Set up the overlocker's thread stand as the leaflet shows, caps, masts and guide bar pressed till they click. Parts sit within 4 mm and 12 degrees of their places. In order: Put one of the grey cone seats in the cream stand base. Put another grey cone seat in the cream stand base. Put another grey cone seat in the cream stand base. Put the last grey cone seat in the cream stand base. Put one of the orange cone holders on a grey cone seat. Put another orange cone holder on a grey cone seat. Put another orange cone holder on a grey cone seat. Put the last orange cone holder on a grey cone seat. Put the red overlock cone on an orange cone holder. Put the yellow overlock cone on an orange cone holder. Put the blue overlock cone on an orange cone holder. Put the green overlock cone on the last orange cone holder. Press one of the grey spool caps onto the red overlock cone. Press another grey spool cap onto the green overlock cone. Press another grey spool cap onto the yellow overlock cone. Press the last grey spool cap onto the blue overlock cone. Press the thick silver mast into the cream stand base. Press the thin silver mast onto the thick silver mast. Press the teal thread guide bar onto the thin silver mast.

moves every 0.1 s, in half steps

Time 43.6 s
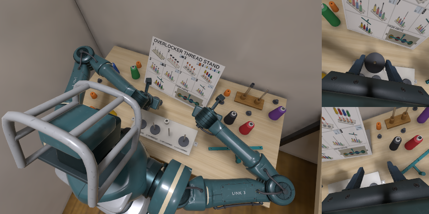C564 R540689333523586545589500454067e577657254 L480700354523587544588500453058e412644379

L554490397
L554488397e617486452
L552490401500500497500e608466442
L548494408e595466438
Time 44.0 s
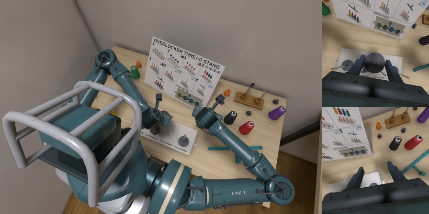C564 R540689333523586545589500454067e577658254 L491698333523587544588500453058e436641370

L536508430
L522520457
L510520482
L503514494
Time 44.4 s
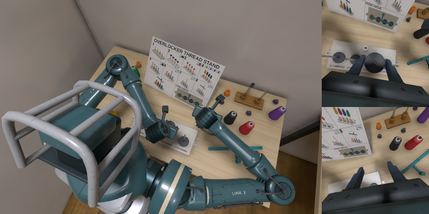C564 R540689333523586545589500454067e577657254 L497701322524587544588500453058e447640363

hold
L500502500
hold
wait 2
L497504500
